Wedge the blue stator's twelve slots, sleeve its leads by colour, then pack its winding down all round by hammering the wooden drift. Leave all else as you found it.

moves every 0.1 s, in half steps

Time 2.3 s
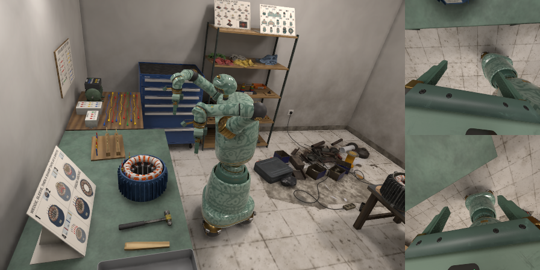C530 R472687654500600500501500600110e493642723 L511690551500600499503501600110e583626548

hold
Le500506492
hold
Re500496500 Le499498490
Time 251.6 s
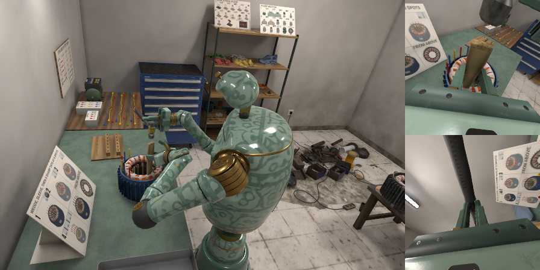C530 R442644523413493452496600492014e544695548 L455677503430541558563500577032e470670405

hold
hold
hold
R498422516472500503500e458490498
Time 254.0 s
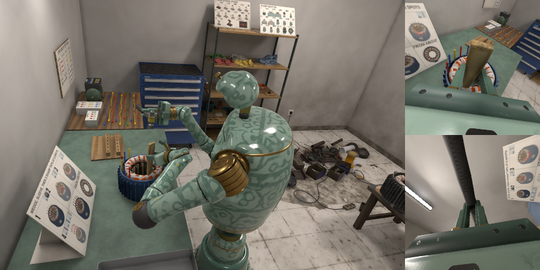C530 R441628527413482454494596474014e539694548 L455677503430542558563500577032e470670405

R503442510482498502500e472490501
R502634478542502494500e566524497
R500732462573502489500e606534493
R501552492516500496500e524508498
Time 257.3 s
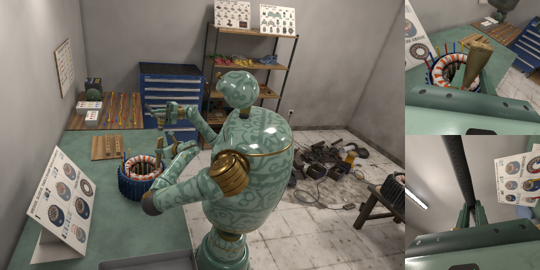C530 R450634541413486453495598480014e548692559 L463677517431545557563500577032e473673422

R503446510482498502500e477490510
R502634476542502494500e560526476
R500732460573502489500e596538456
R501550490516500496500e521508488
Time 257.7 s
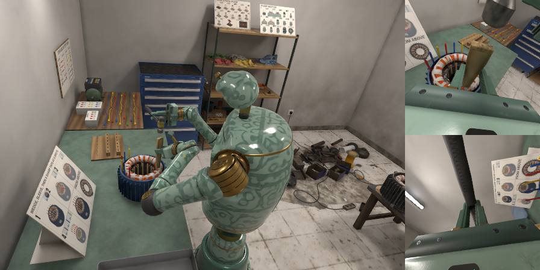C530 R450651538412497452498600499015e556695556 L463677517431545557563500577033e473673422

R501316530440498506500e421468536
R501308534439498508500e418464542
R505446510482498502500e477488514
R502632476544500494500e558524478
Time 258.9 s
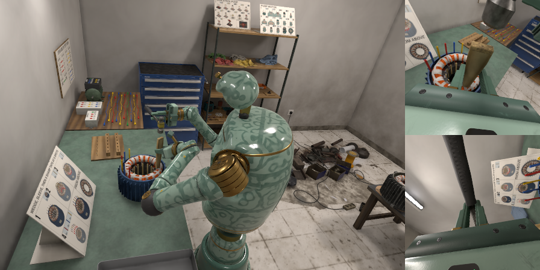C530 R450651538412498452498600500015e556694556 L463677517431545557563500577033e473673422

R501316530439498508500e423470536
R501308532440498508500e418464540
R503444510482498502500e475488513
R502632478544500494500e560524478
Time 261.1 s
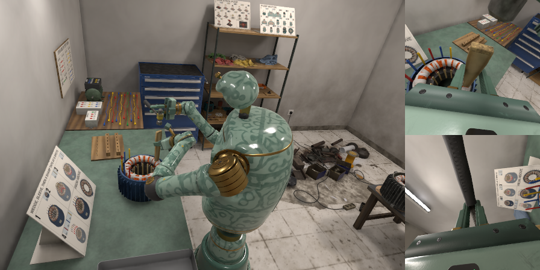C530 R446638557413488453495599484014e548688565 L459678533432547556564499577032e474667435

R508382515464500502500
R504482502494500501500
R498644476546500493500e545534465
R498734460575500486500e569550445
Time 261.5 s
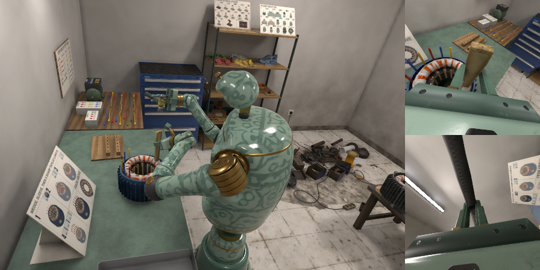C530 R446636557412489453496599484014e548687566 L459678533432547556564499577032e474667435

R501550490514500497500e515512486
R501316530439498508500e444460544
R501308534441498510500e441456548
R505446510480498504500e485488510
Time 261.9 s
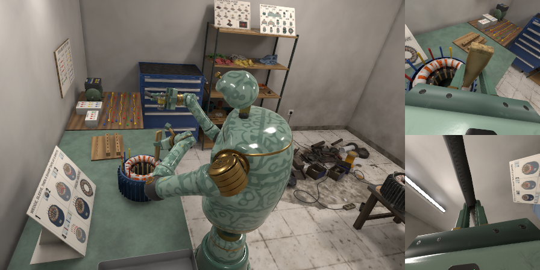C530 R446625559413482454495596471014e544685569 L458678533432548556564499577032e474667435

R500634476542500494500e543534466
R498730460573502487500e569550445
R501552490514500497500e517514486
R501316530439498508500e444460544
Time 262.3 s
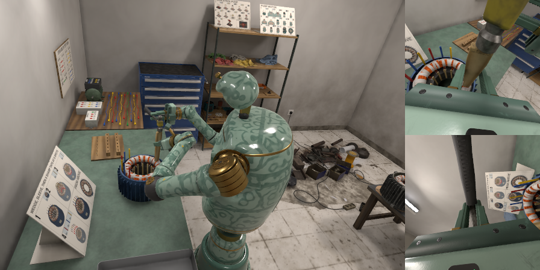C530 R447648554412496452498600495015e552691563 L459678533432547556563499577032e474668435

R501306534441498510500e439454548
R505442510480500504500e483488512
R502632476542502496500e543534466
R498730460573500487500e569548445
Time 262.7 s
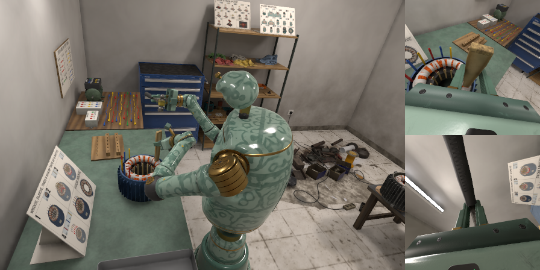C530 R446636557412489453496599484014e548688566 L459678533432547556563499577032e474667435

R499550490514498497500e515510486
R501316530439498508500e442460544
R503308534443500510500e441456548
R505442510480500504500e483488512
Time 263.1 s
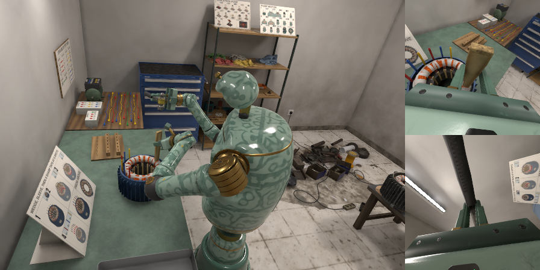C530 R446625558413482454495596471014e544685569 L458678533432548556564499577032e474667435

R500632476542500496500e543534466
R498730460573500487500e569548445
R501552490514500497500e515512486
R501314532439500508500e442460546
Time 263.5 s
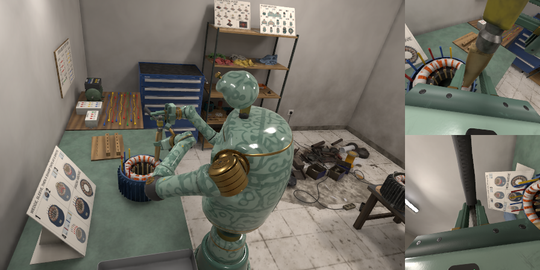C530 R447648554412496452498600495015e551691562 L459678533432547556563499577032e474668435

R501306534441498510500e439454548
R505442510480498504500e483486512
R502634476544502494500e543534466
R498730460573502487500e569550445
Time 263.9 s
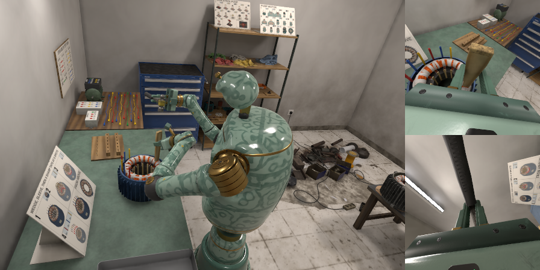C530 R446636556412489453496599485014e548688566 L459678533432547556564499577032e474667435

R499550490514498497500e515510486
R497322532441498508500e442460544 L498502500
R477344547e432456543 L489492507498500498500
R453494535496500502500e456484506 L475482515496500498500
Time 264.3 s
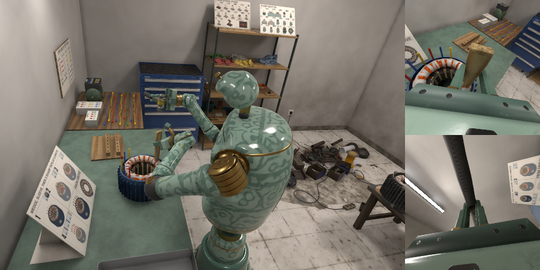C530 R444629559413484454496597475014e544685568 L458677533433548556564499577032e474667435

R442570526520500502500e470500485 L449484531e482462518
R448572521522500498500e473498489 L432494541e482456522
R463550514514500497500 L445502534
R483526508506500497500 L470510517
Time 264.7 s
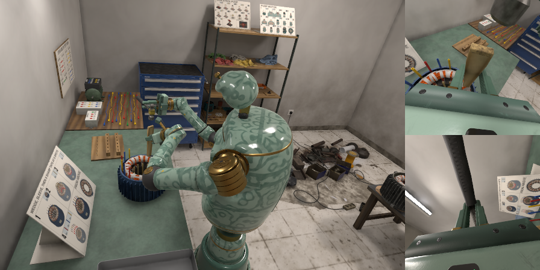C530 R433643564413491451495599490014e538685566 L446676541433550555563500577032e471659440

R496508502 L490514505
R500500500 L500512500
L502508500
hold
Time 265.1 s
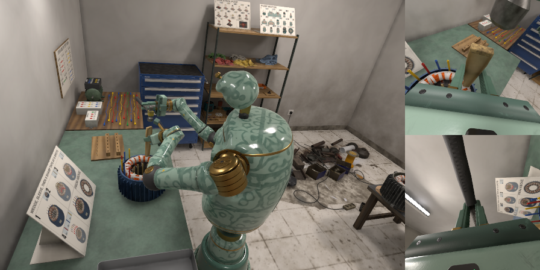C530 R433644564413492451496600491014e537685566 L445678542433549555564500577032e471659440

hold
R499420508474502503500
R497354514454502505500
R499386510466500503500e468468521
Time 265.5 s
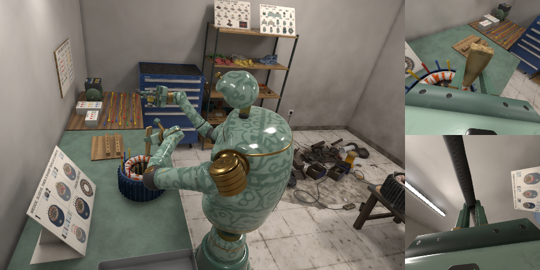C530 R432625566413481455494596472014e534681569 L445678542433549555564500577032e471659440

R500482500494498501500e492496499
R498642476545500491500e535536472
R498734460575500486500e558556458
R501552490514500497500e513516489
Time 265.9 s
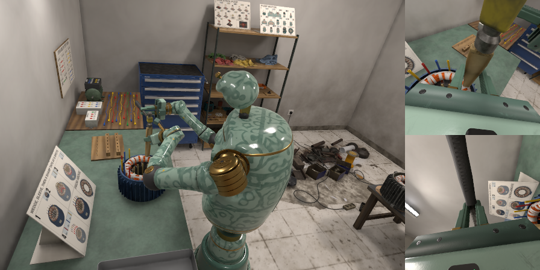C530 R432651562412498452498600501015e539686565 L445678542432549555564501577033e471659440

R501316530437500508500e453456533
R502306536441500510500e451450537
R505446510482498502500
R500634476542500494500
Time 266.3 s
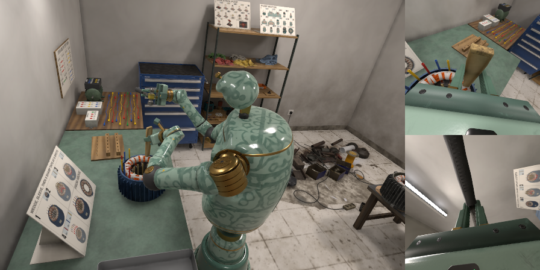C530 R432626566413482454495596473014e533680570 L445678542433549555564500577032e471659440

R496732460573500489500e556556456
R499552490514500497500e510516483
R501314530439498508500e451456531
R503308534437498508500e451452535
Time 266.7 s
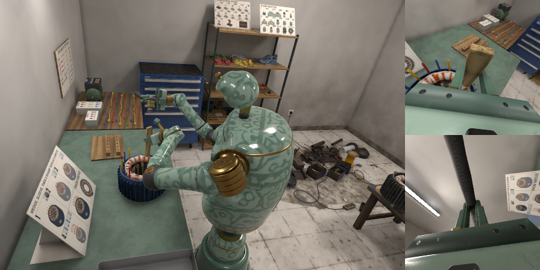C530 R432627566413482454493597475014e534682567 L445678542433549555564500577032e471659440

R505444510480498502500
R498636476543502492500
R496732460573502487500e558554458
R501552490514500497500e511516487
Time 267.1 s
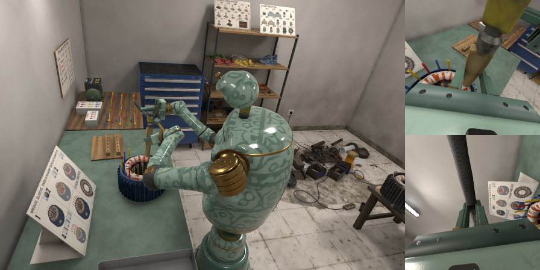C530 R432651562412498452498600501015e539686564 L445678542433549555564501577033e471659440

R501314530439498508500e451456533
R502306536437498510500e451450535
R505444510480498502500e487484511
R500636476541500492500e536534478
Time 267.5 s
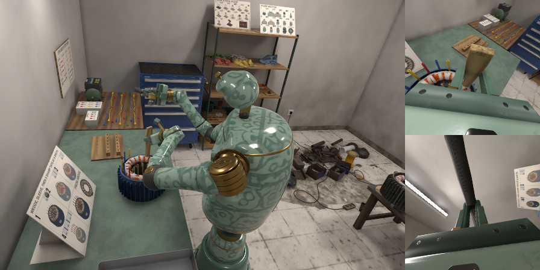C530 R432626566413481454494596472014e532680569 L445678542433549555564500577032e471659440

R498732460573500487500e556554458
R499550490514500497500e511514489
R501314530439500508500e453456535
R503306534443498510500e451450537
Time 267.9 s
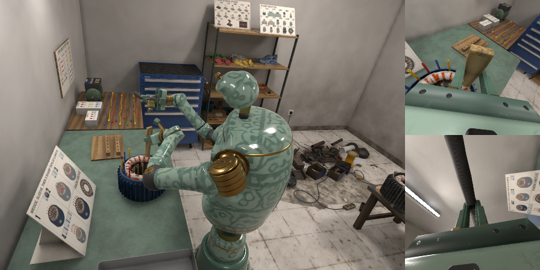C530 R432627566413483454494597475014e534682568 L445678542433549555564500577032e471660440

R505444510482498502500
R498636478542500494500
R496732460573500489500e558556456
R499550490514500497500e511516485
